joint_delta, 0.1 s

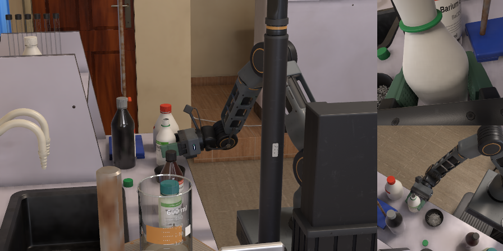R joints -28 31 118 111 68 28, 408 374 58, 1 99 -16, 100 0 1, 57. Torso joints 447. Camera -1371 528 721, 94 -12 -32, -13 -99 -1

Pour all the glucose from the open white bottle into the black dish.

R500507499502501495490
